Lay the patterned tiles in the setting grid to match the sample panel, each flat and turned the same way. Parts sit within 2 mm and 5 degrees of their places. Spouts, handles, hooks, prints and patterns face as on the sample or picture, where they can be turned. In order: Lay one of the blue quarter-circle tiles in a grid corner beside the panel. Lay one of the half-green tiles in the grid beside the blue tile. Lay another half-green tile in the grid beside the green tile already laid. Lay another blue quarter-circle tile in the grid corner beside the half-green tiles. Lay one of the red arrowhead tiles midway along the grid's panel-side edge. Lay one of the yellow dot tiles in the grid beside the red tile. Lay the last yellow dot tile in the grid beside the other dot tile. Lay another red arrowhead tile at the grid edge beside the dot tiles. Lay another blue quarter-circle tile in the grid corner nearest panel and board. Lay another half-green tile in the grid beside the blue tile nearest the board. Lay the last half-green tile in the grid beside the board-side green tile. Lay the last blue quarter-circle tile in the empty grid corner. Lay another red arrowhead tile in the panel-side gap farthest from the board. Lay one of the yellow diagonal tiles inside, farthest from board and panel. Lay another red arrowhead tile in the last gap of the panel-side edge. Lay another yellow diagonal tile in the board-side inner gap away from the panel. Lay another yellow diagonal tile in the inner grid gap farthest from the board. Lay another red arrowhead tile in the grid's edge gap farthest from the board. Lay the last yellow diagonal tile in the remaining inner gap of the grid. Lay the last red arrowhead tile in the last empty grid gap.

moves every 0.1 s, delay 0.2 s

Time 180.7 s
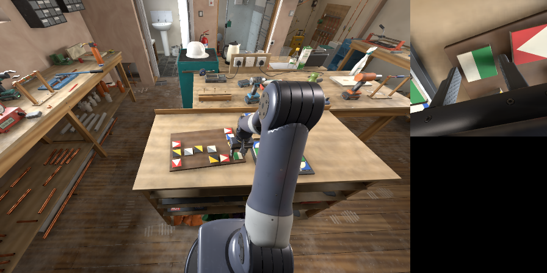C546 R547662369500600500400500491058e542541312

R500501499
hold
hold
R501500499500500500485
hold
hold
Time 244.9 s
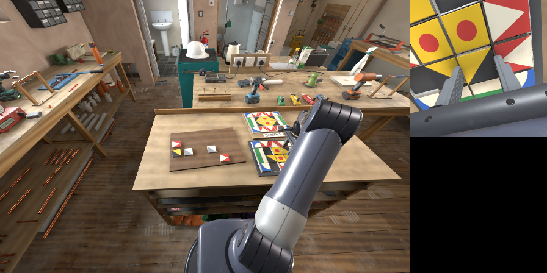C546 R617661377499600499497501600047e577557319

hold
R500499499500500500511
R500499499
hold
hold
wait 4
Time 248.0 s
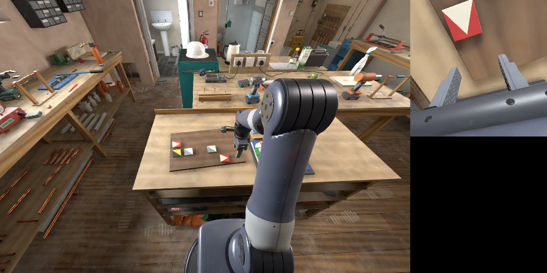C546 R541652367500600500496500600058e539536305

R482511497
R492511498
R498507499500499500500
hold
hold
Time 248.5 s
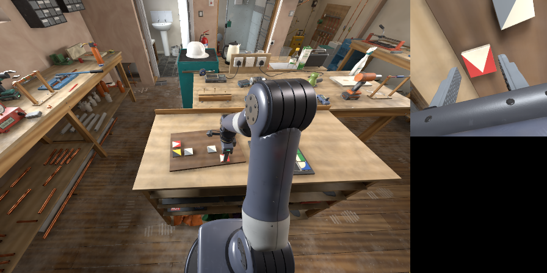C546 R527657364500600500496500600058e534538307

hold
hold
hold
R502500500
hold
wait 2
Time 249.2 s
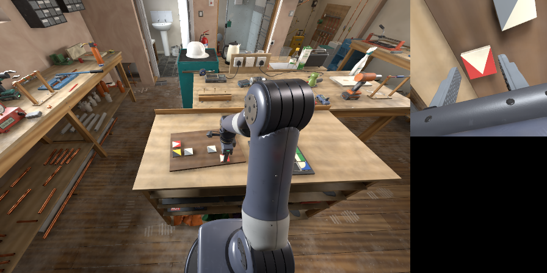C546 R527657365500600500496500600058e533538307

R502502499
R504505499
R505507500
R504508500
R502508500
R501507499
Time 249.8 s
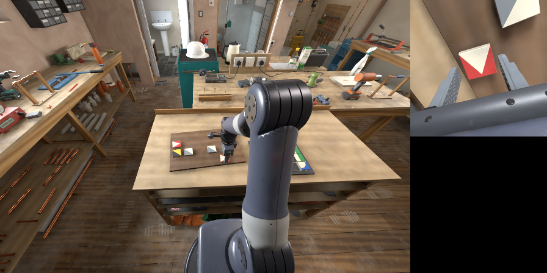C546 R529660365500600500496500600058e534539308

R501505499
hold
R500501499
R500500499500500500485
hold
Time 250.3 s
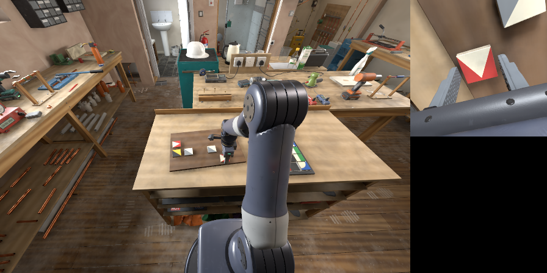C546 R529663365500600500496500600058e534540311

hold
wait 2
R501499500500500500494
hold
hold
R500500499
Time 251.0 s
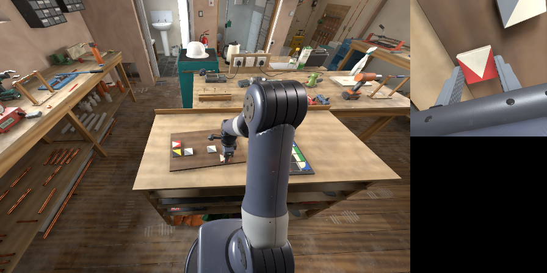C546 R529663365500600500496500600047e534540311

R500499499
R501494499
R502488499
R507483498501496500500
R514480497500490500500
R524483496500486500500
R533489495500484500500
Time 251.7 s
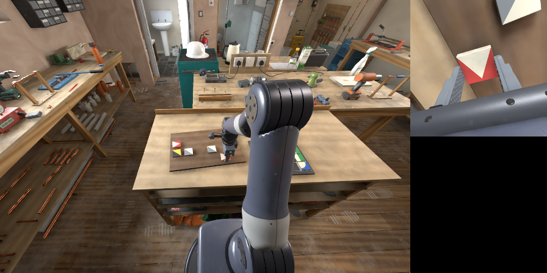C546 R531658364500600500491500600047e536537306

R539494494500482500500
R542497493500481500500
R542499493500482500500
R543499493500482499500
R544499493500481499500
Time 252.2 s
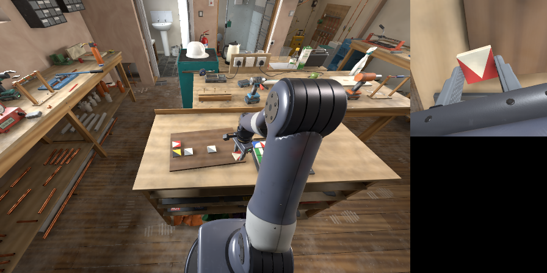C546 R550653362499600500460499592047e544535302

R544499493500481499500
R543499493499482499500
R542498493499482499500
R542498494500481500500
R543498493500481500500
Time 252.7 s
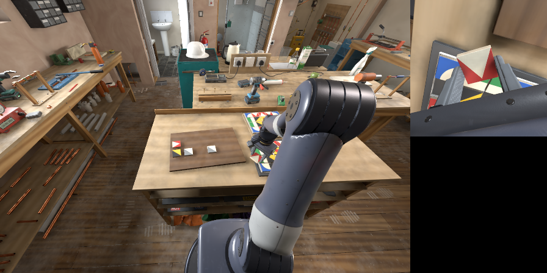C546 R571653358499600500433500575047e552536301

R542499493500482499500
R542499493500482499500
R542499493500482499500
R542499493500482500500
R540500494500481500500
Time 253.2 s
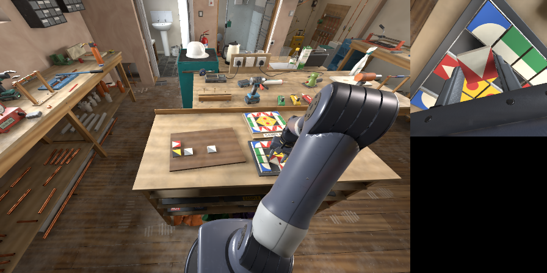C546 R594652355499600500412499547047e562538301

R537501494499481499500
R531505495499482499500
R524509496500482499500
R514510497500485499500
R506509498500489500500
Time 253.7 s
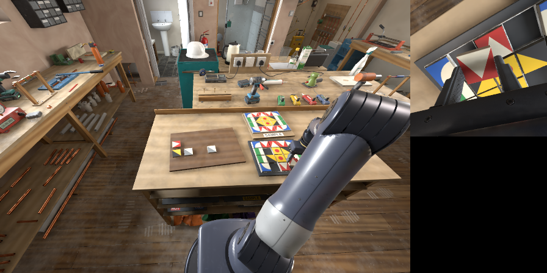C546 R615654352499600499401499514047e572543302

R502505500500494500500
R500501500
hold
hold
hold
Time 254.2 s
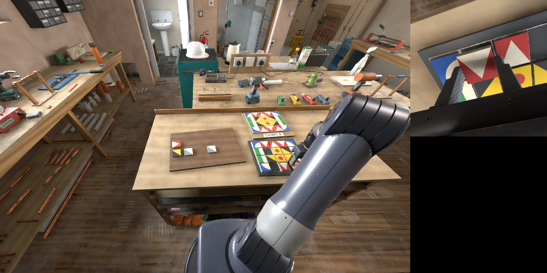C546 R619657351500600498400500497047e576545304

hold
R499500499
R498500499
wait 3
R500503500
R499506500
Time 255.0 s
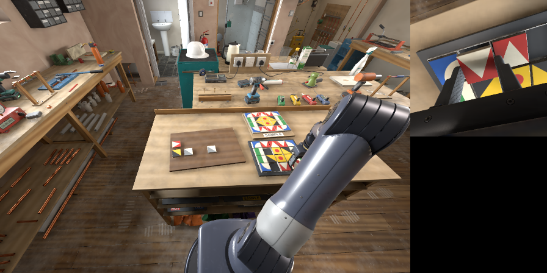C546 R618658351500600499400500497047e575545304

R499507500
R500506500
R500504499
R500502499
hold
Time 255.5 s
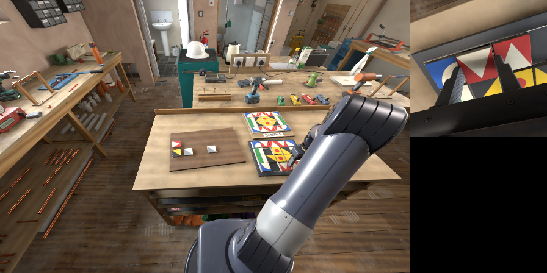C546 R618661351500600498400500497047e576546305

hold
hold
R499500500499499500511
hold
R500500499500500500500
R500499499
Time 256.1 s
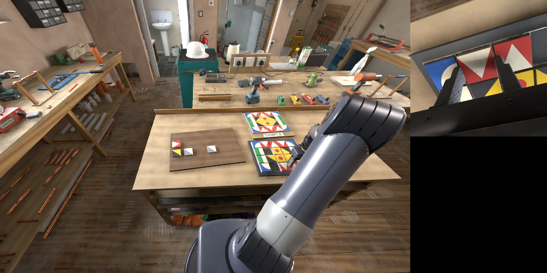C546 R618661351500600498400500496057e577547306

hold
hold
hold
R498493500
R495486500
R486483501
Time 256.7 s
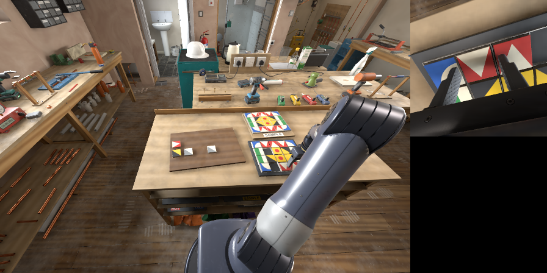C546 R618660351500600498400500496058e576546305

R475484503500499500500
R463489504
R455495506500499500500
R449498507501498500500
R445499507
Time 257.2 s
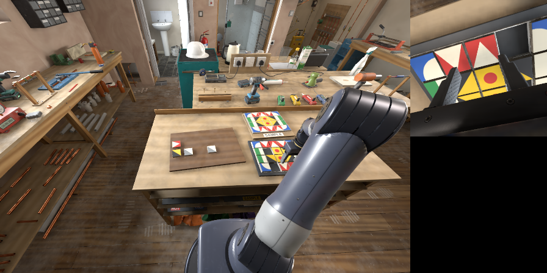C546 R605654353500600498400500495058e569541303

R445499507500499501500
R446499507500498501500
R445499507
R444499507500499501497
R445499508500498501500
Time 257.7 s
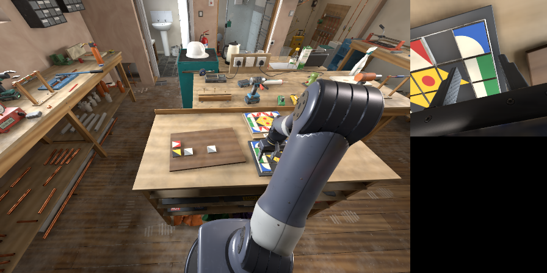C546 R576654357500600498400500492058e555537302

R446498508
R445498507501499500500
R445499507501498501500
R446499507
R446499507500499501500
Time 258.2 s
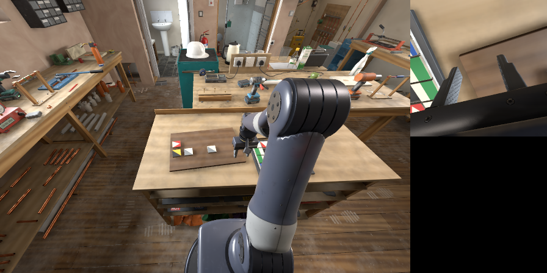C546 R543653362501600499401500489055e540535303

R445499507500498501500
R445499507
R446499507500499501500
R446499507501498500500
R446499507
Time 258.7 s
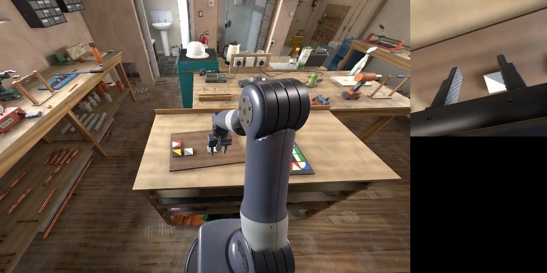C546 R516653366500600499401500486055e530537305

R446499507500499501500
R447499507500498501500
R447499507
R450499506500499501500
R453500505500498501500
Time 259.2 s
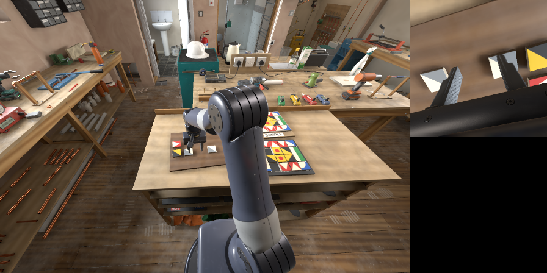C546 R486652370501600500401501483055e517542309

R461504505
R469509504501498501500
R481511502
R492511500
R498507500
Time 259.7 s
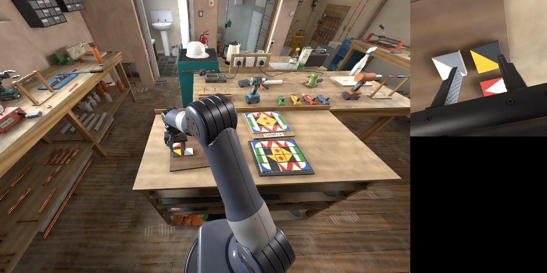C546 R464655373500600500402500480055e504551314

hold
hold
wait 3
R502499499
R503499499
hold
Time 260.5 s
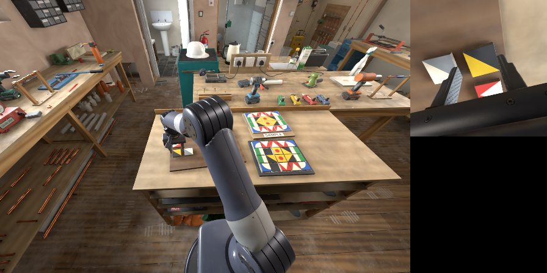C546 R463658374500600500402500480055e502553315

R501499499
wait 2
R499501500
R497504500
R497506500
R498507501
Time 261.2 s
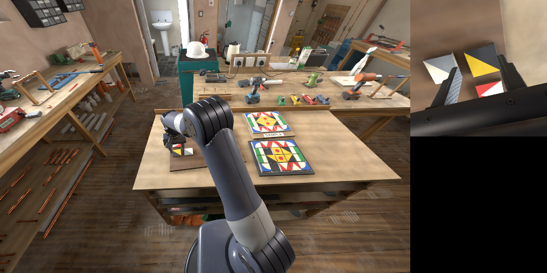C546 R463658374500600500402500480055e502553316

R499507500
R500507499
R500505499
R501502500
R501500500
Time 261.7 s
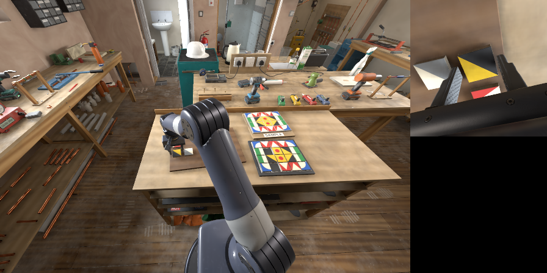C546 R462662374500600500402500480055e501555317

R501499499500500500488
hold
hold
hold
hold
hold
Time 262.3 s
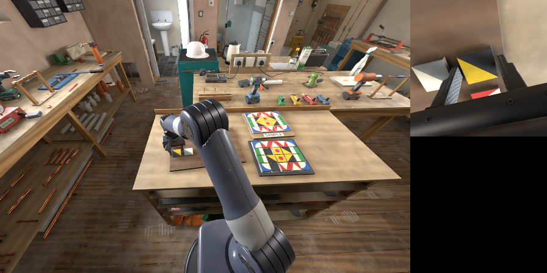C546 R461663374500600500402500480054e500555317

hold
R501499500500500500494
hold
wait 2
R502493499
R504485499
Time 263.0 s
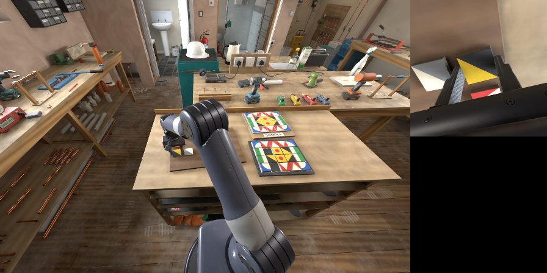C546 R462663374500600500402500480047e500556317

R512479499500504500500
R522478499500510500500
R534484500500514500500
R544491501500517500500
R551496501500519500500
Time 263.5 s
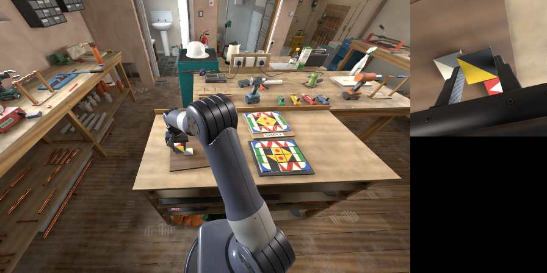C546 R468655374500600500401500490047e505551314

R555498501500519500500
R556499500500518500500
R556498500500518499500
R556498501500519499500
R556498501500519500500
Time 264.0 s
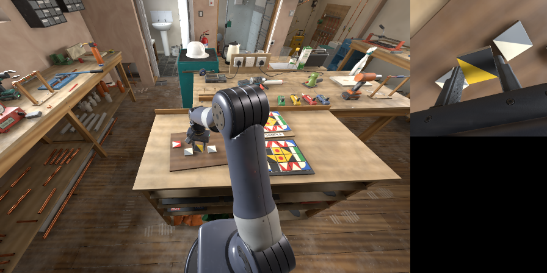C546 R499653375500600500404500528047e521543312

R555499500500518500500
R555499500500518499500
R555498501500519499500
R556498501500519500500
R555498500500518500500
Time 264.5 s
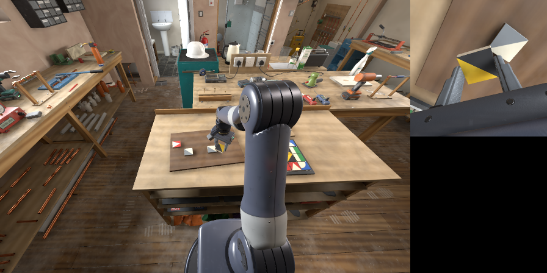C546 R526653375500600500418500557047e532540311

R554498500500518499500
R555498501500519499500
R555499500500519500500
R555499500500518500500
R555499501500518499500
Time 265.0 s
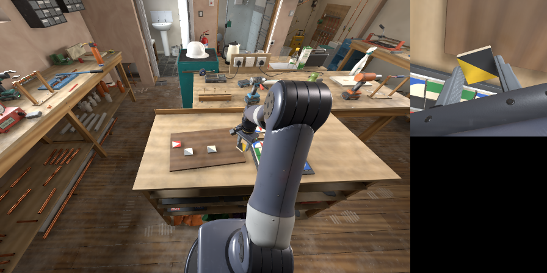C546 R559652375500600500446500584047e547541311

R552500500500518499500
R548500500500518500500
R540503500500518500500
R532507500500518499500
R520510500500516499500
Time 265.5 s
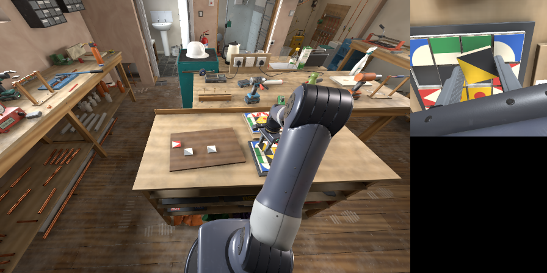C546 R584652376500600499475500597047e558544313

R510511500500512500500
R503507499500506500500
hold
R500499499
hold
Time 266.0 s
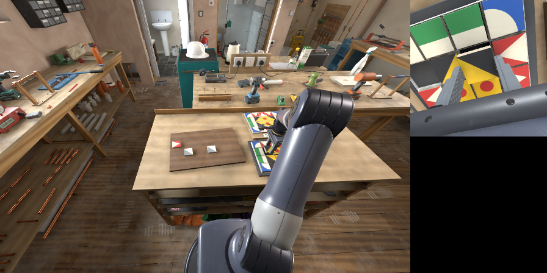C546 R592657376500600499497501600047e563548316

hold
hold
R499499499
hold
R499499499
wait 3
R500503499
R501507499
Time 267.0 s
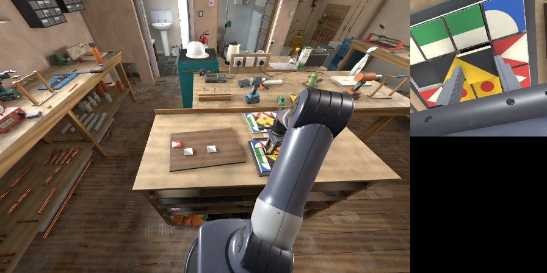C546 R591657376500600499496501600047e563548316

R501508499
R500506499
R500505499
R500503499
hold
